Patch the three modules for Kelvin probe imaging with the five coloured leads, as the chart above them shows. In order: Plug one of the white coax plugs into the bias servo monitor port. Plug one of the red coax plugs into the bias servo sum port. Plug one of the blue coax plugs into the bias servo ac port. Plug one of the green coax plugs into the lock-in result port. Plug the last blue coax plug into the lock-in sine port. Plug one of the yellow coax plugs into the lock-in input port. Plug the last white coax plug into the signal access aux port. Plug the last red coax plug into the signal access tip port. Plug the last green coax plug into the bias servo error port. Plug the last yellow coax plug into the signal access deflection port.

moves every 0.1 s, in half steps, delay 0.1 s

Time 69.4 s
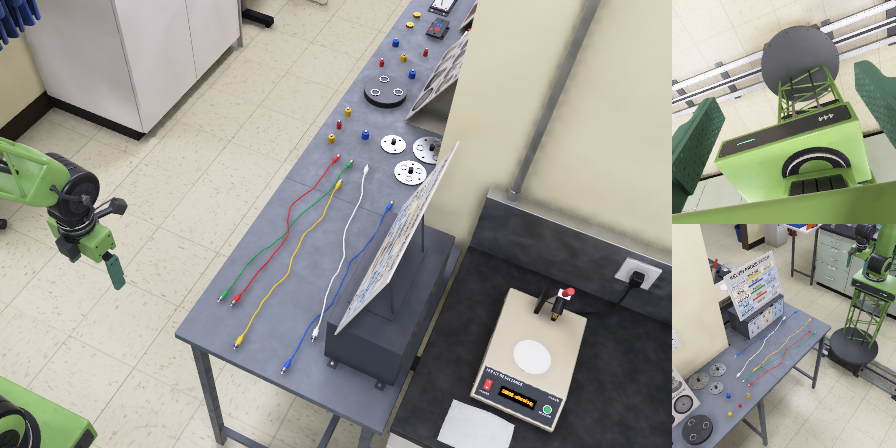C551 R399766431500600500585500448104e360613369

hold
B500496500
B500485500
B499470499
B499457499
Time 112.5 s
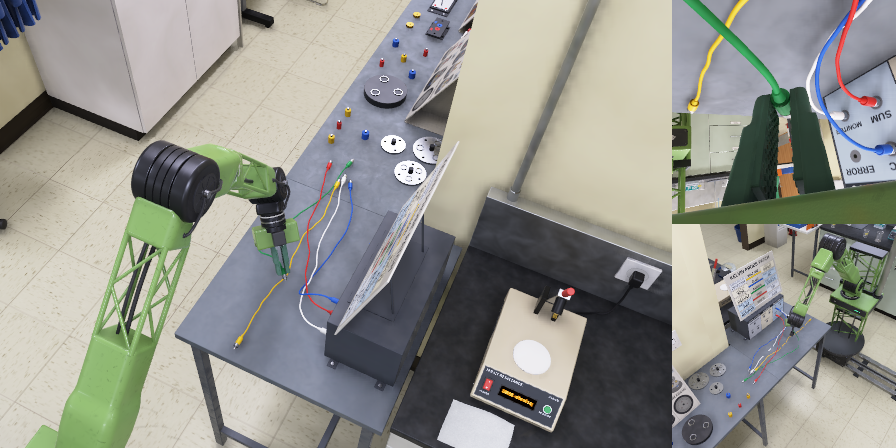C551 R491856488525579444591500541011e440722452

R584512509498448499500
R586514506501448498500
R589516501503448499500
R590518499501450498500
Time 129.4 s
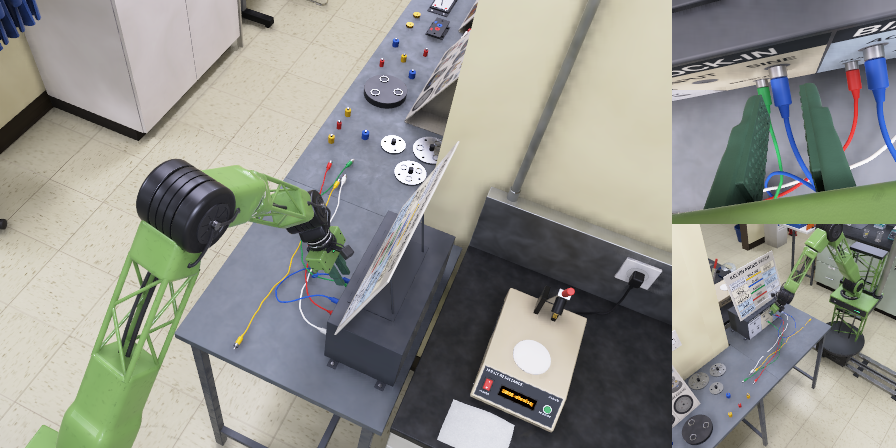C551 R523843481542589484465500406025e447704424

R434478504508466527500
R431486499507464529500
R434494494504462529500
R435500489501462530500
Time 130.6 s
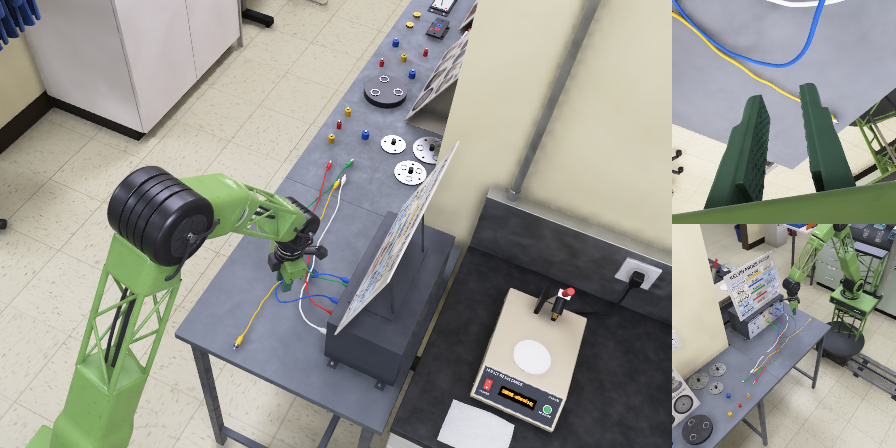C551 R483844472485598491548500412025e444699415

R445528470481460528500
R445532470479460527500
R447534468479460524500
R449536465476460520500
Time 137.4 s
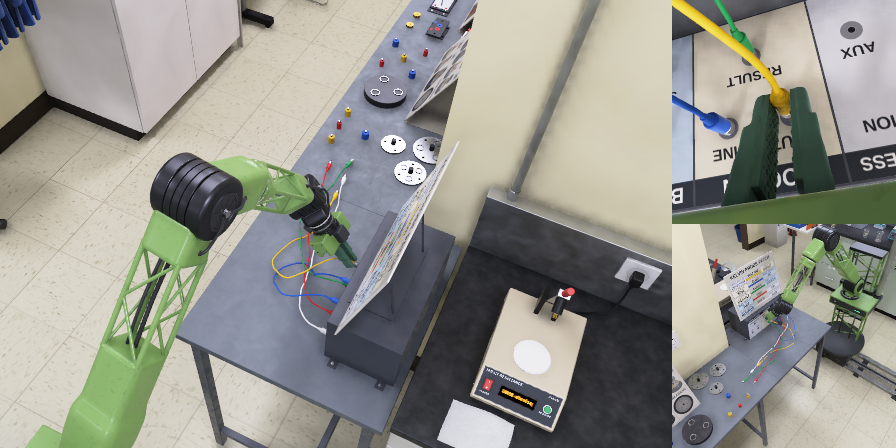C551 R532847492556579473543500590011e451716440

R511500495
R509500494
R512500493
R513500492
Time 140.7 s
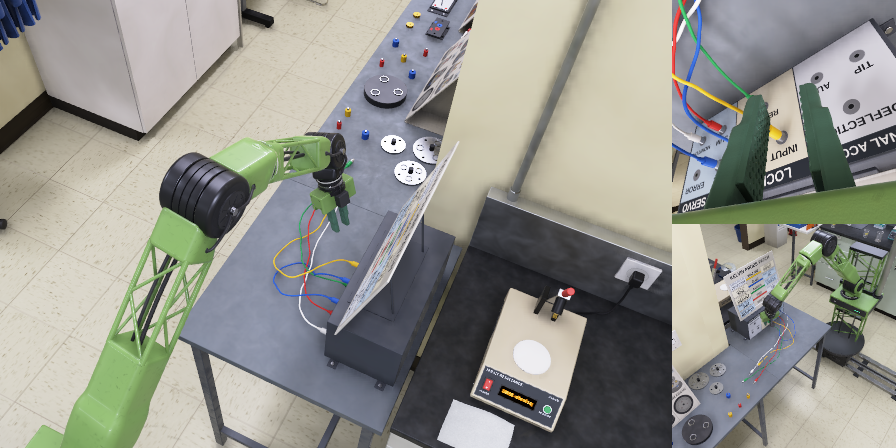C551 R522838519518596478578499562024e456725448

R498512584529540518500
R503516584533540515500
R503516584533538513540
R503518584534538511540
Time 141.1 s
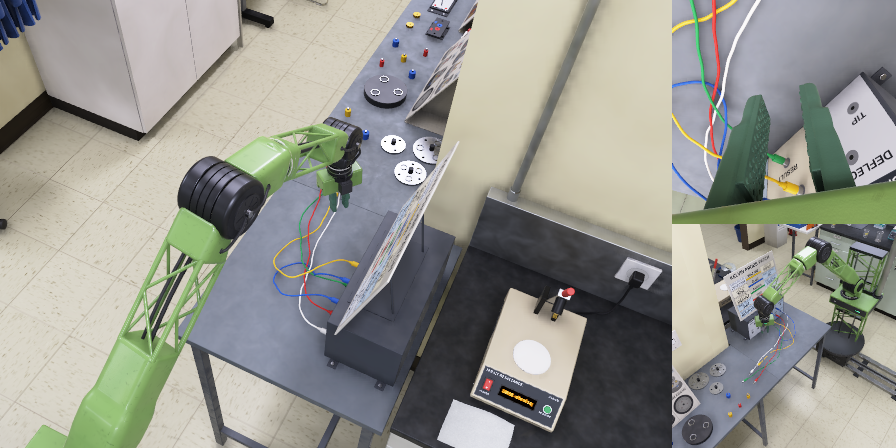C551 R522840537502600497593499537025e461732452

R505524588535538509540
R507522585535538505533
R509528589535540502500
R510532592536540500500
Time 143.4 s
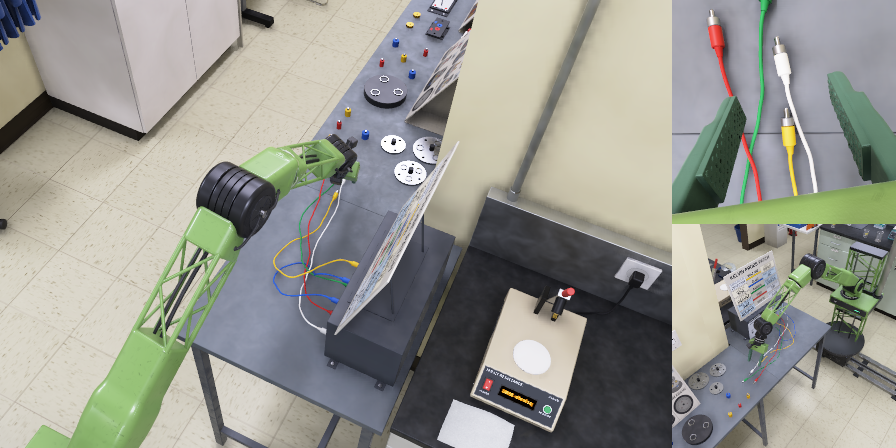C551 R526863585512587548597500475052e465755469

R510556536
R506542516
R501520506
R501514503
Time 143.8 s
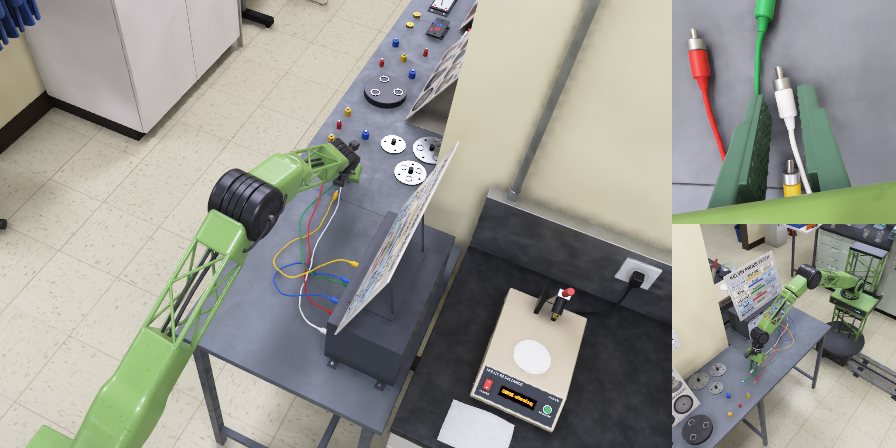C551 R528873591512587548597500476022e467763474

R500506500
hold
hold
R502504501500500500490
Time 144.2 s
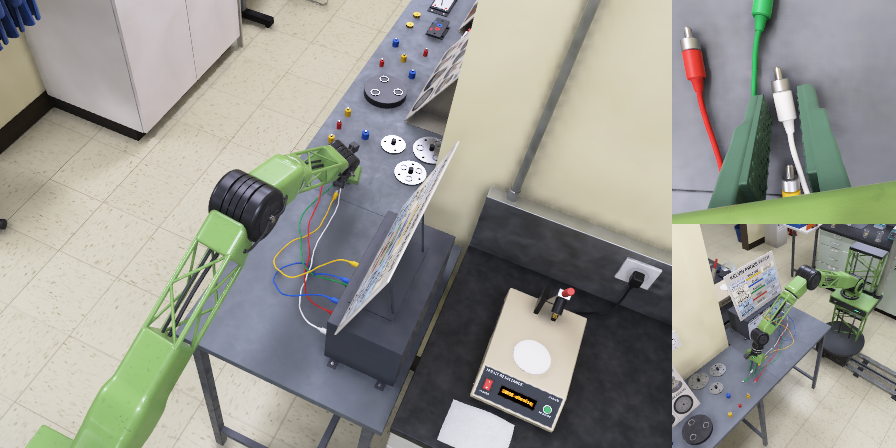C551 R528874591512587549597500476021e468764474

R502504501500500500490
R500504500500500500481
hold
hold
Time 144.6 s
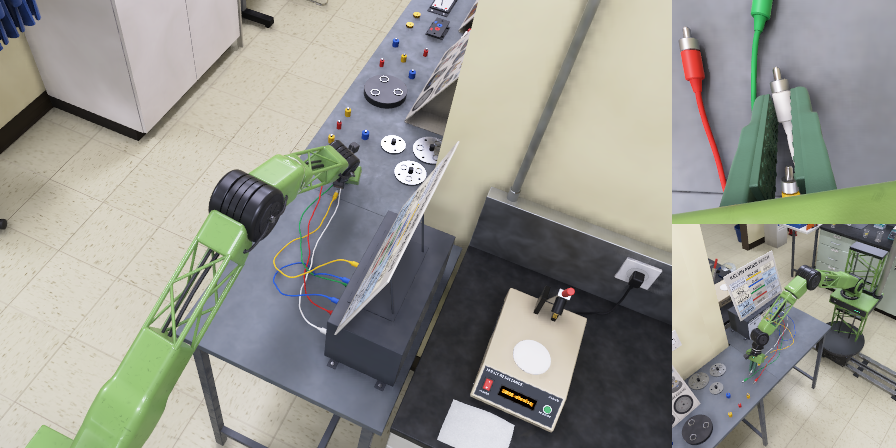C551 R528874591512587549597500476012e468764474

hold
hold
R500502500
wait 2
R500476493500510500500
R501452481500522500500
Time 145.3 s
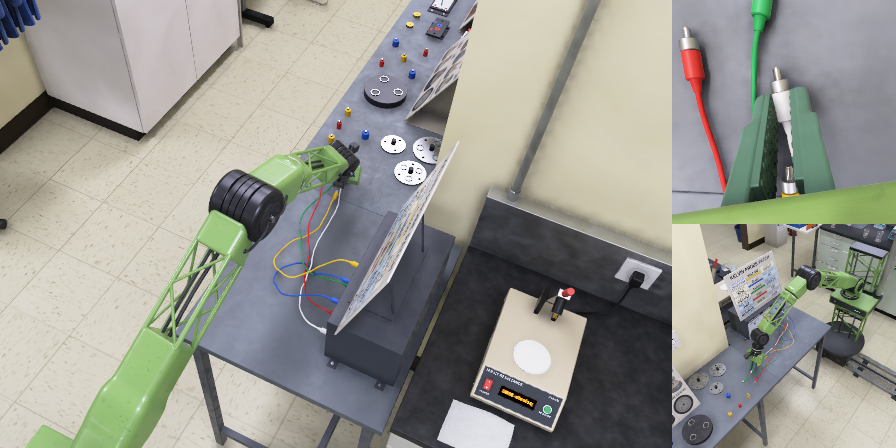C551 R528874591512587548597500475012e467762473

R497434462500532500500
R496440449500538500500
R495450441500540500500
R494464438498538499500
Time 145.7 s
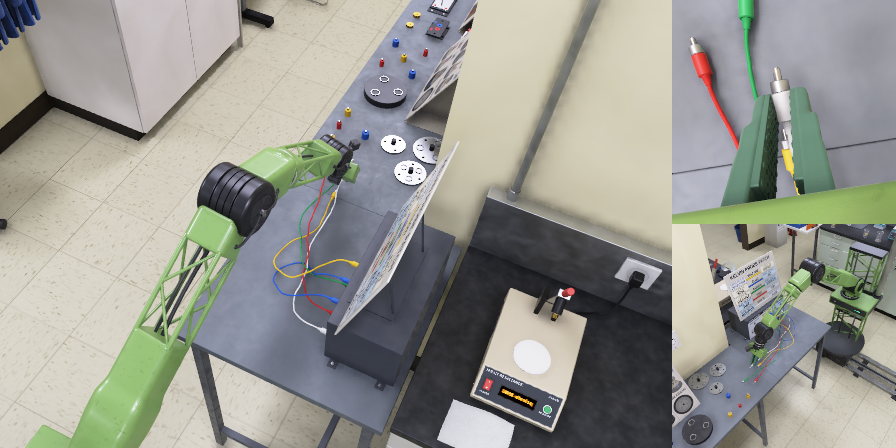C551 R528861582524586545588501452012e461748467

R494476438498536499500
R492482437497538501500
R492488437497538501500
R494494438498538499500
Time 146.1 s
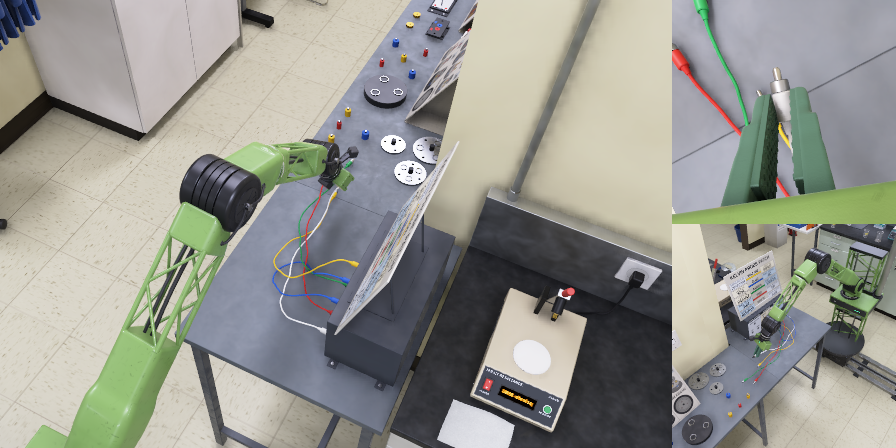C551 R527856569535586536571500430012e455738461

R495496433500540500500
R495498429500544500500
R496500425497548501500
R497504420497550501500
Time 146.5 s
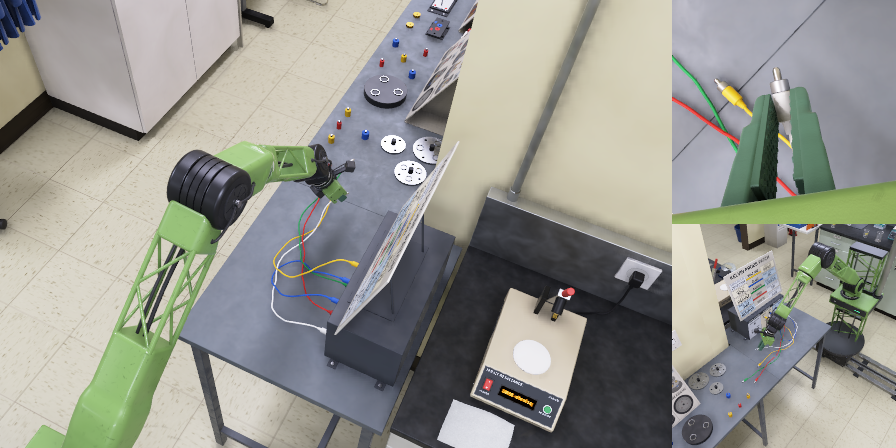C551 R526855554545586524546500411012e452732457

R498506418500552500500
R497508416500552500500
R501512413497550501500
R508514411497552501500
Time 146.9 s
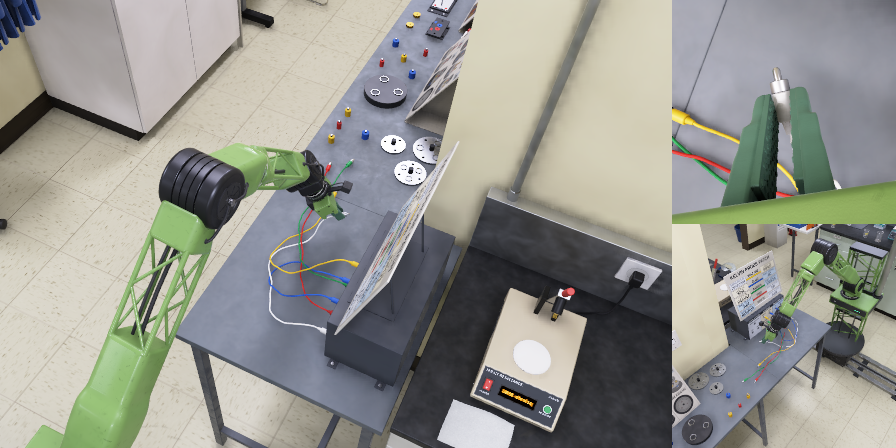C551 R525856538550586508515501401012e450729455

R516518409499552502500
R523520409499550502500
R532520418497544501500
R538518434498538499500
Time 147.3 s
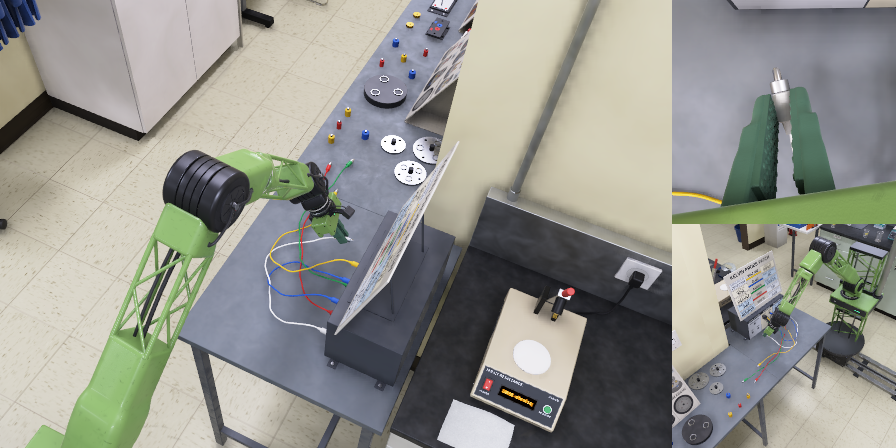C551 R529860519549587489478500403012e454728452

R538514456500528500500
R530510474500516500500
R516506487500508500500
R505504496
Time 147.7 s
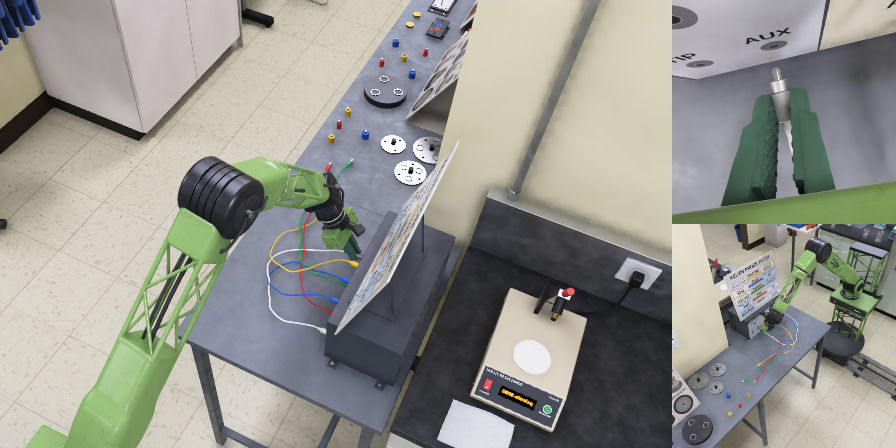C551 R537863509546586479458500409012e460730451

hold
hold
hold
hold
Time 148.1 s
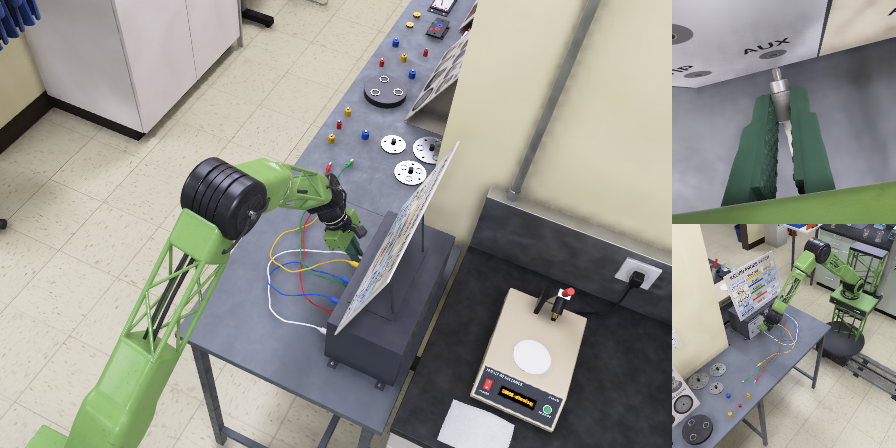C551 R537863508545586478457500410012e461731451

R503500499498498499500
R507500497
R509502494
R512500493
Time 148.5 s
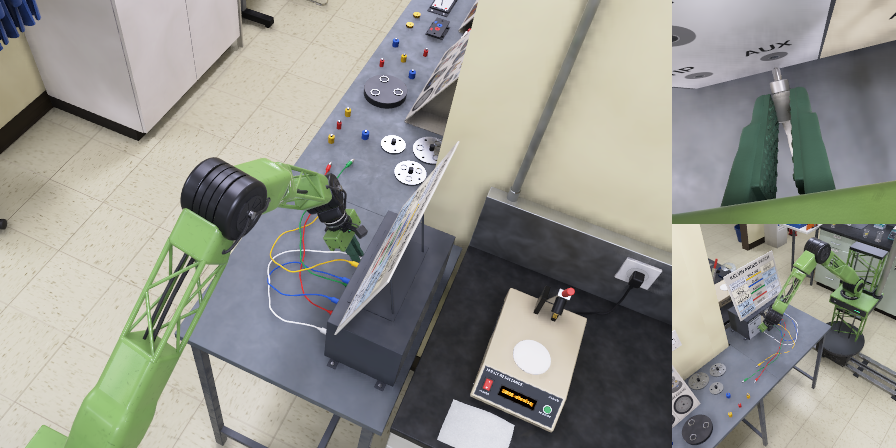C551 R538863508546586478457500410012e461731451

R511500495
R509500497
R511500495
R513500495
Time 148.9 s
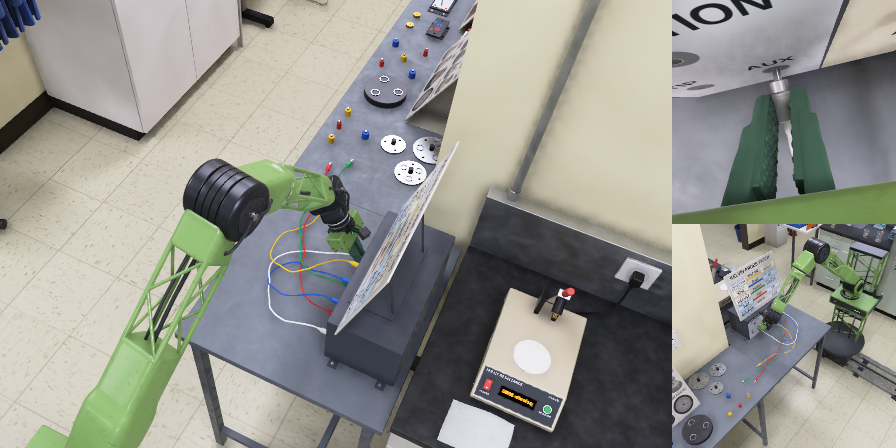C551 R540863507546586478457500410012e462731450

R515500493
R517500492499500497500
R518500491
R518500491
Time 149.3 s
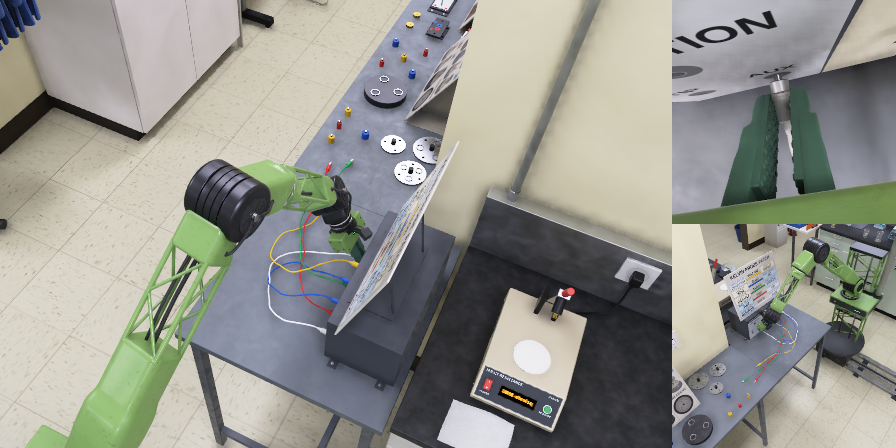C551 R541863506546586478457500410012e463731450

R518500491
R522500489
R500500500498500499500 B500500500
hold
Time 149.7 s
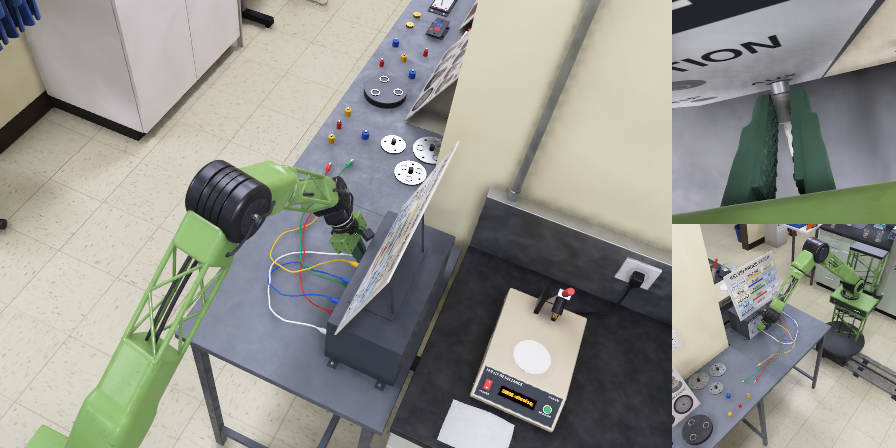C551 R542863506545587479458500409012e463731450

hold
hold
hold
hold
R500502500501500498500
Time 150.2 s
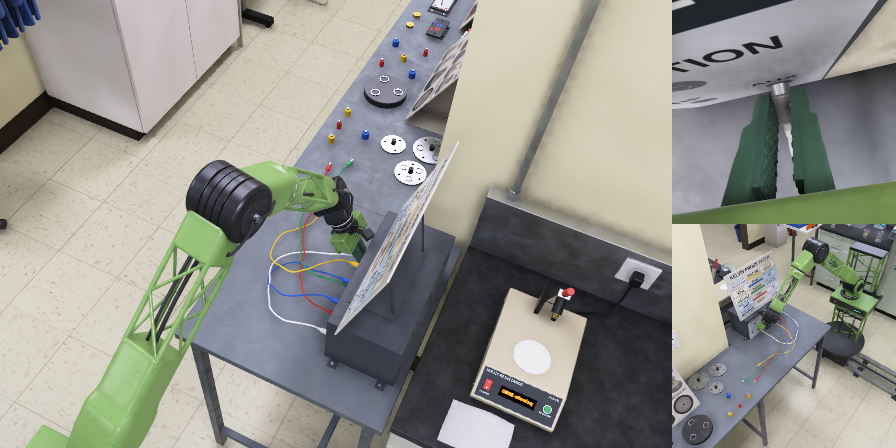C551 R542863506546586478458499409012e463731450

R497502501
R496502502500500500500
hold
hold
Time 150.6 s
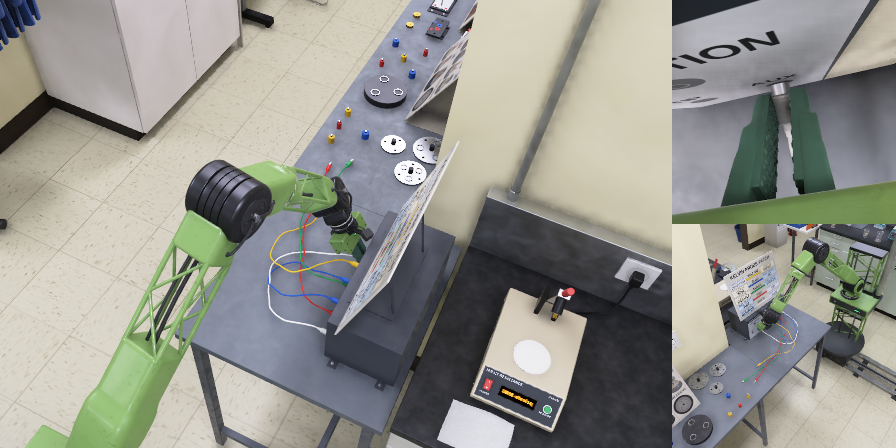C551 R542863506547585478458500409012e463731450

hold
R500500500500500500500
hold
hold
hold
R500500500500500500500
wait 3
R500500500500500500513
hold
hold
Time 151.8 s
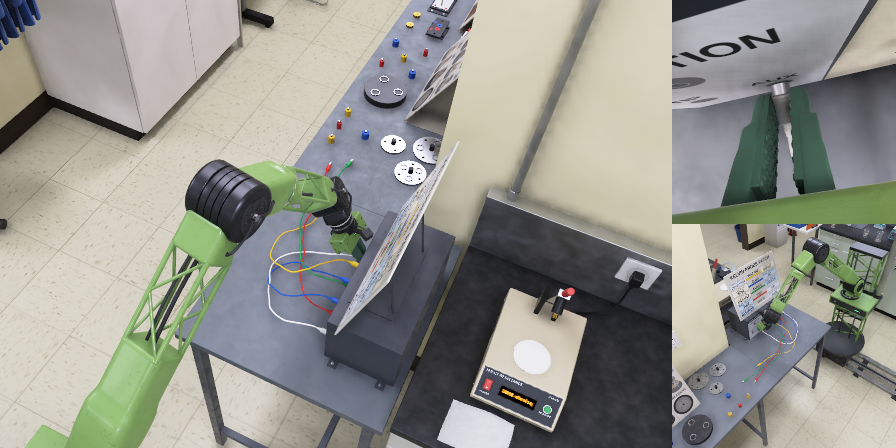C551 R542863506547585478458500409015e463732450

hold
R496498502500498500500
R481484514501490503500
R466468528501482503500
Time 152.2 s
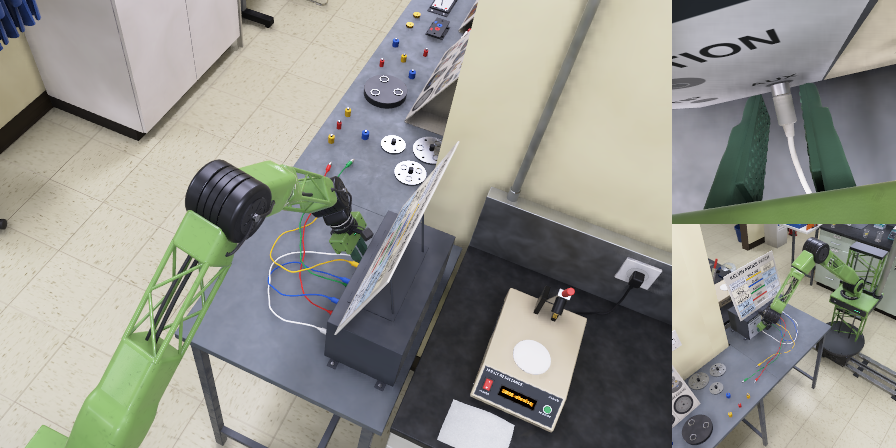C551 R541863506547585478459500409025e462730450

R457456545502472501500
R455458561500462500500
R458460575500456500500
R462468583502454501500
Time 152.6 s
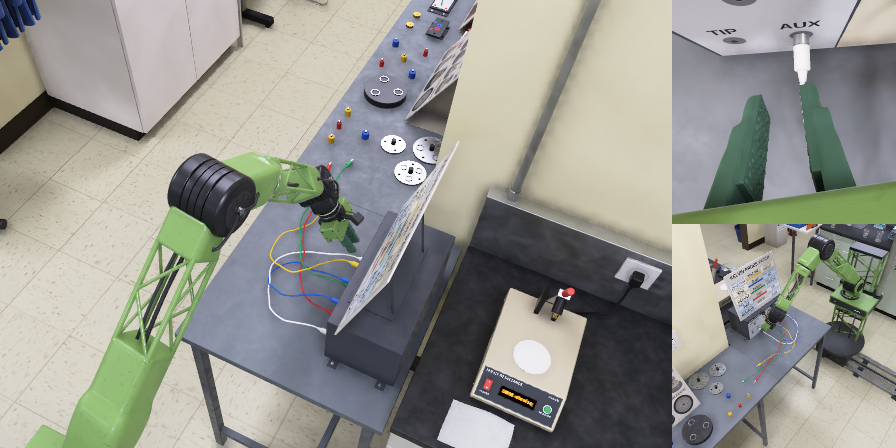C551 R532854517550586490482500402025e453724449

R467476584502452501500
R472480583502450501500
R475486585500450500500
R477490583500452500500
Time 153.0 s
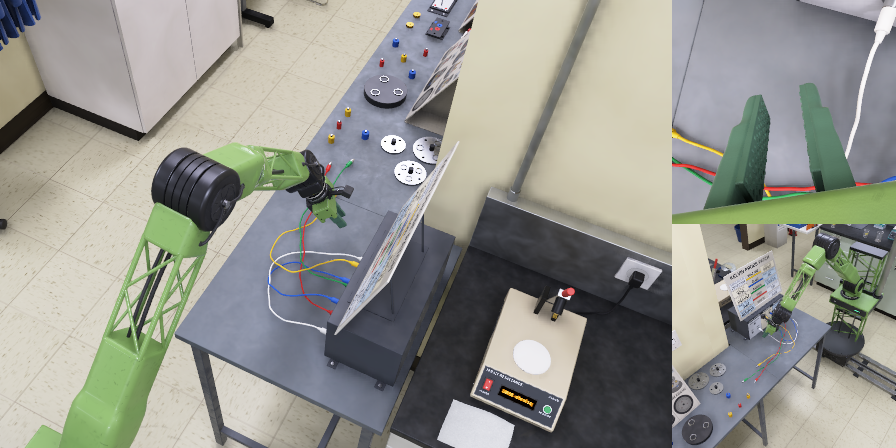C551 R525849533550586507513500401025e449723450

R479494583502452501500
R482496582502452501540
R483496581502452501540
R483500578502454501540
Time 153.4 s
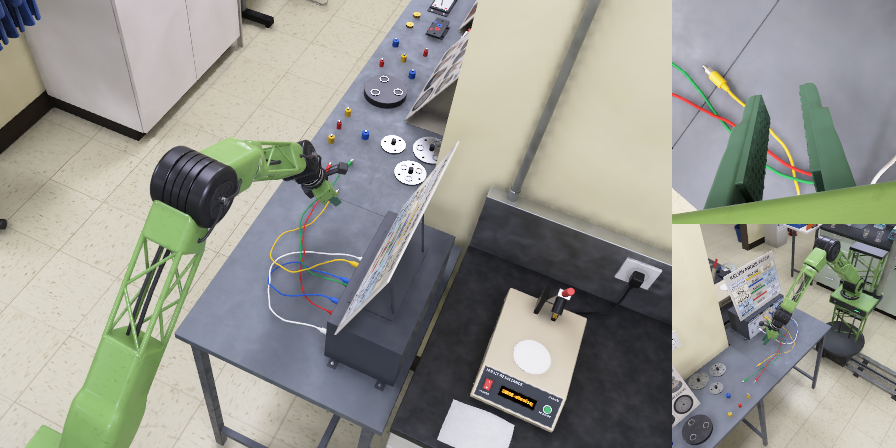C551 R520847553543586525551500414031e448727454

R485504575502456501531
R486504573502460501500
R489506573502460501500
R487512576500460500500
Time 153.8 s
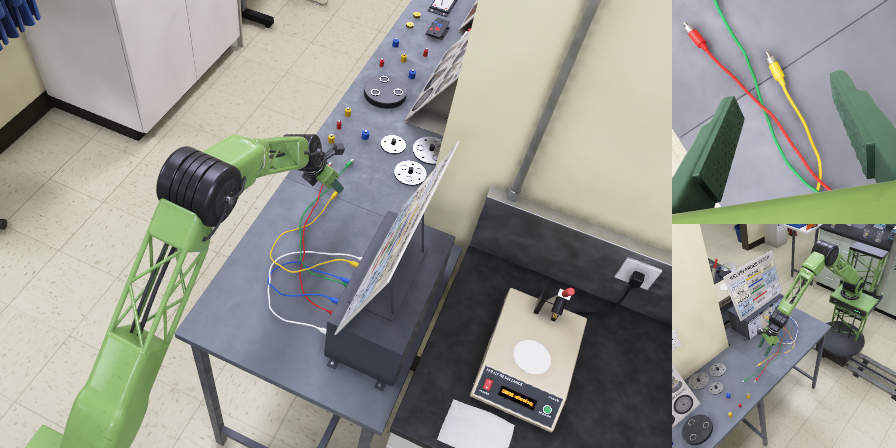C551 R517848567534587537573500432068e449731458

R487516579500460500500
R487524583502460501500
R490532581502462501500
R495538564502468501500
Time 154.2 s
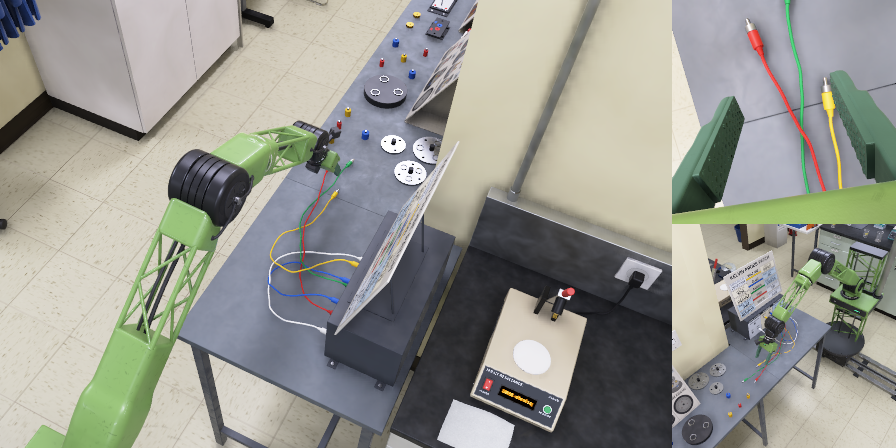C551 R513852586520587545591500460068e453745468

R497536539502478501500
R500524517502488501500
R501510506
hold
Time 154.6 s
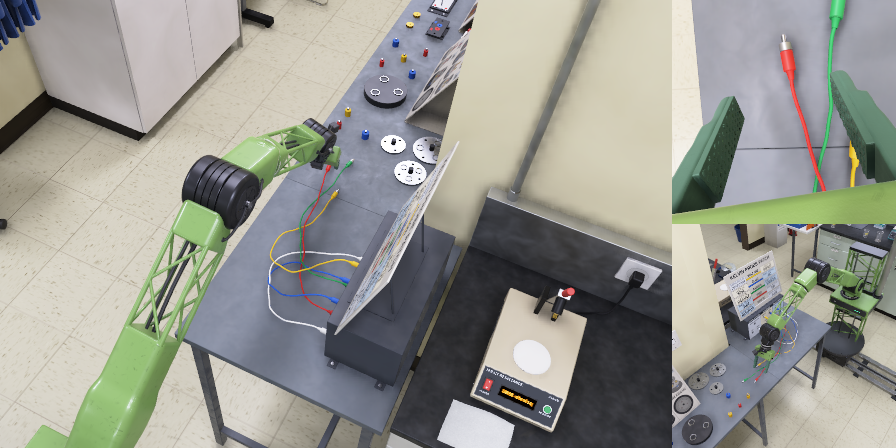C551 R512858594513587548596501473068e456751472

hold
hold
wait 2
R501500498
hold
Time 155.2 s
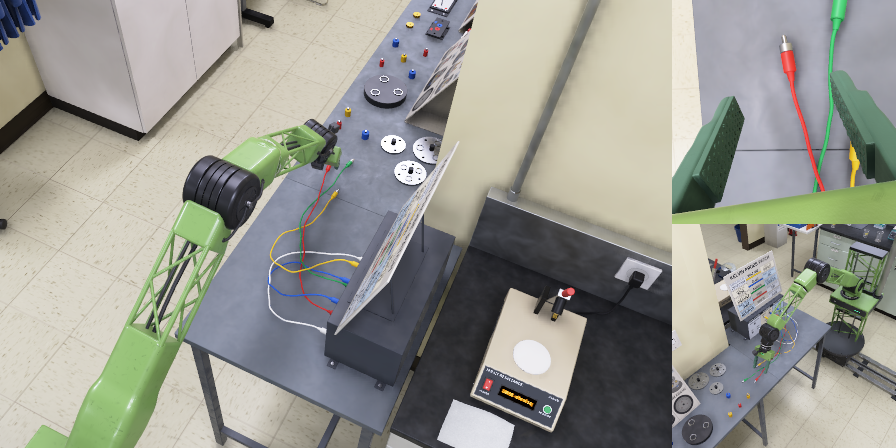C551 R512858594513587548596501473068e456751472

hold
hold
R506514516498502499460
R515530532498504499460
R518556541498506499460
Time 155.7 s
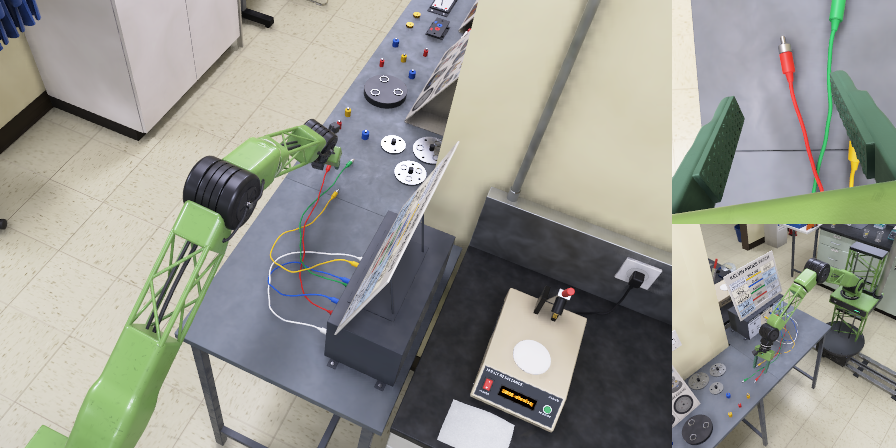C551 R513858595513587548596500472066e456753473

R518564541501506498500
R513558531501504498500
R507542515500502500494
R502520504
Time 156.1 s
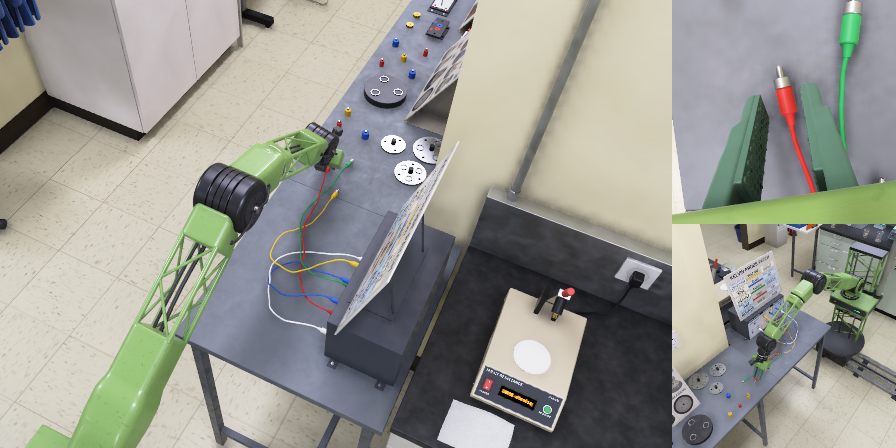C551 R517872603516587547595500469024e459768481

R501514503
hold
R499504502
hold
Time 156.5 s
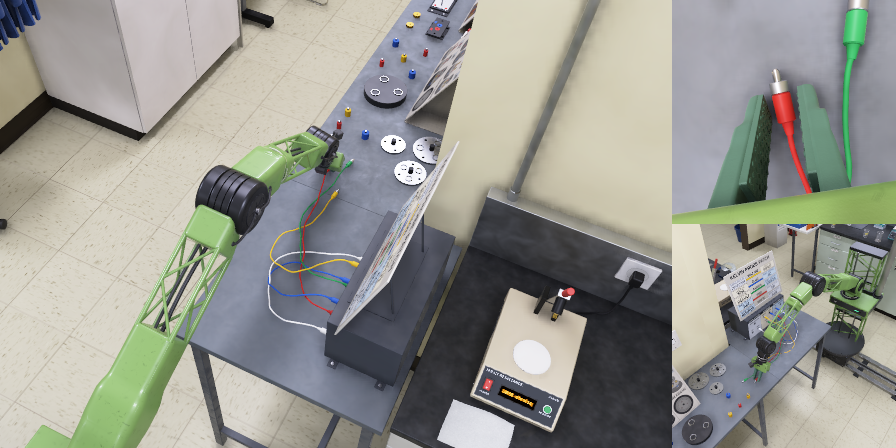C551 R517874604516587547595500469021e459768482

R500504500500500500479
hold
hold
R502502501
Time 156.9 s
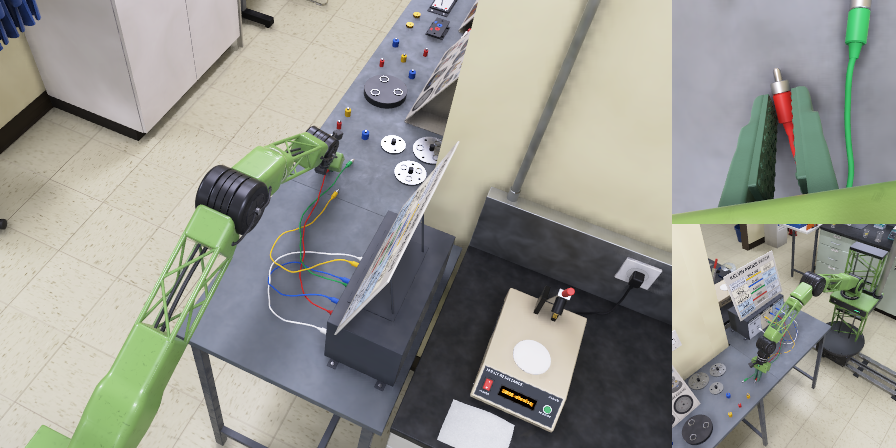C551 R516874604516587547595500469012e459769482

hold
hold
hold
hold
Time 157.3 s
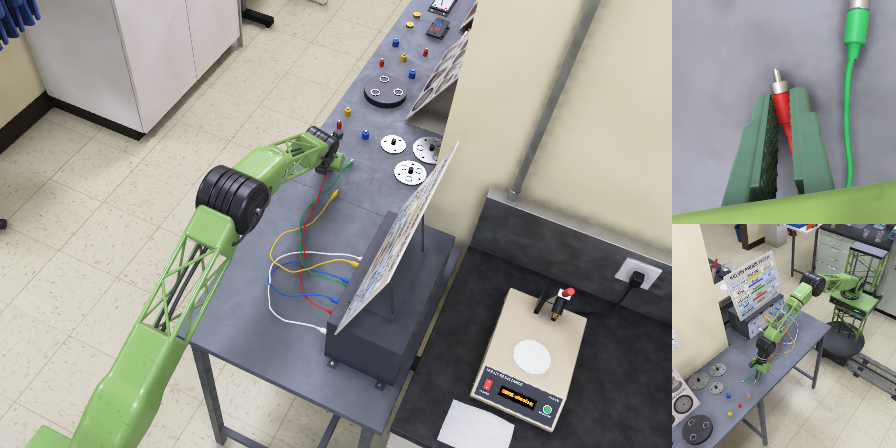C551 R517874604516587547595500469011e459769482

hold
R503476492500510500500
R504452481500520500500
R506432460501530498500
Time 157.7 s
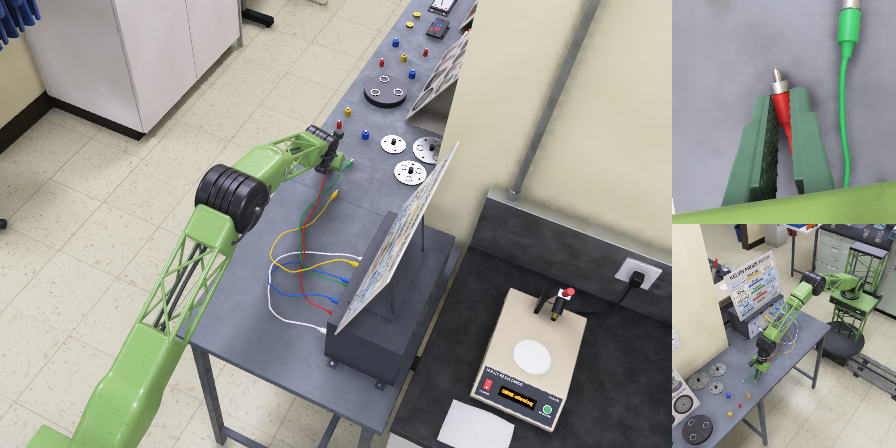C551 R517871603518587546593500464011e459767481

R508438442500538500500
R510448429500542500500
R512460423498544499500
R510476422498544499500
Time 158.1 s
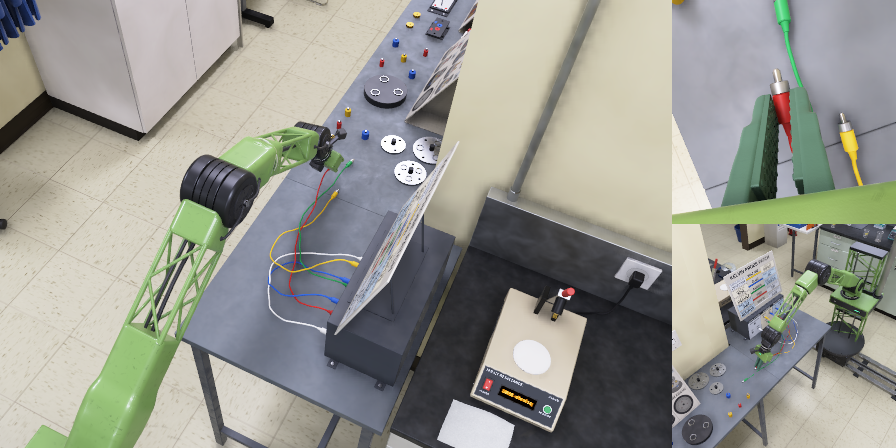C551 R520858588532586539577500436011e453749472

R510484422498544499500
R512490419499546502500
R513496417499548502500
R513500414497550501500
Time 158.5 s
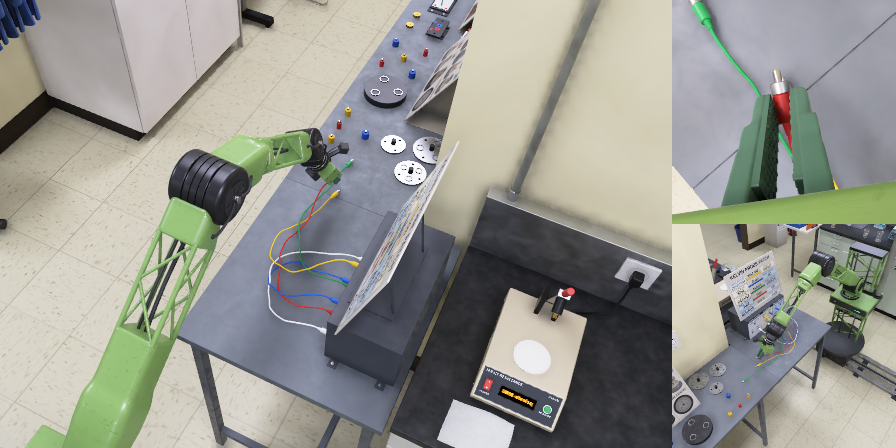C551 R522855570543587526551501414011e451740466

R515504415498550499500
R517506415498550499500
R519510416497550501500
R520512414499550502500
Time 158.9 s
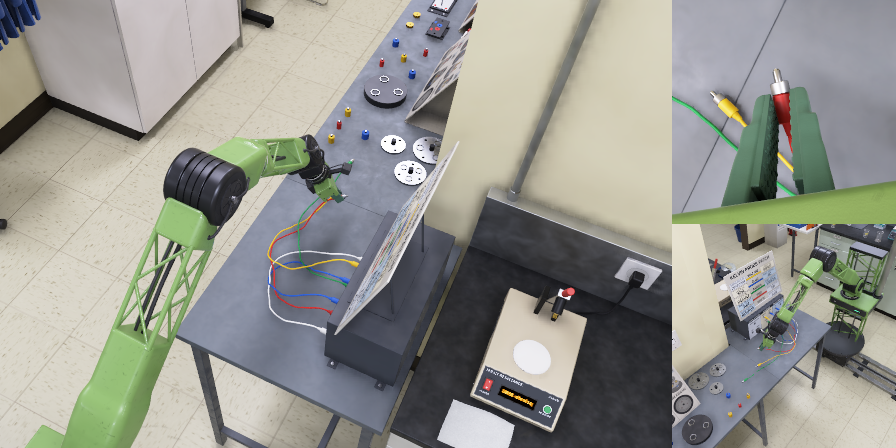C551 R526857552549587509517500401011e451736462

R524512412500548500500
R530514411500548500500
R537520411497550501500
R545520417497546501500
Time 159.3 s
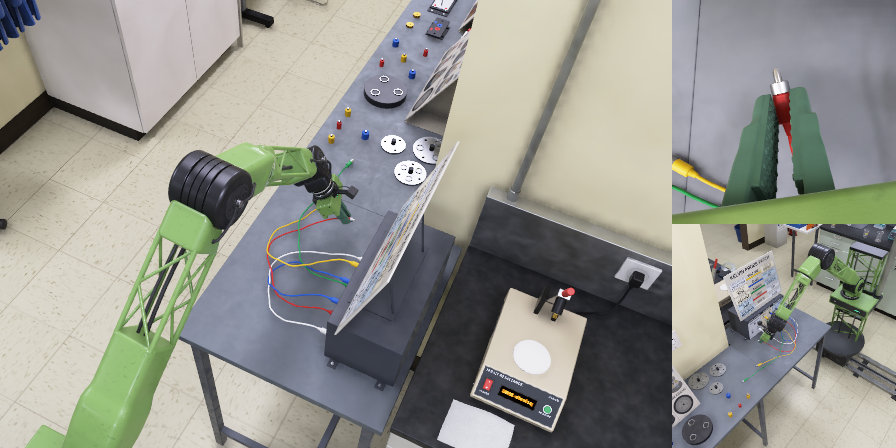C551 R533859533549587491481501402011e455735459

R550520427499540502500
R546518447500530500500
R537514467500520500500
R523508484498512499500
